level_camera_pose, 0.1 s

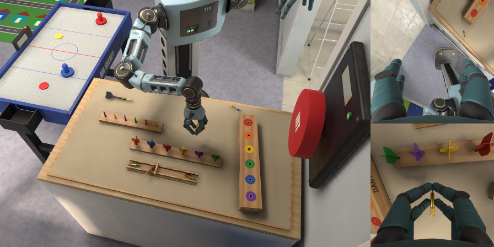R 44 1043 722, 8 98 -18, -95 13 28, 0, tips 19 -6 130, 19 7 130, -19 11 131, -19 -10 131. L 438 703 1073, 0 100 0, -90 0 -43, 112, tips 19 66 131, 19 -66 131, -19 -66 131, -19 66 131. Base. Camera 1142, 0 81 58, 100 0 0
R511761430508598482405513528000t500500500i500500500m500500500r500500500 L610676518500600500410500457112t500500500i500500500m500500500r500500500 B500500500

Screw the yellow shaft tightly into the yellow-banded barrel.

Rt500501500i500497499m500495498r500505498 B500500498
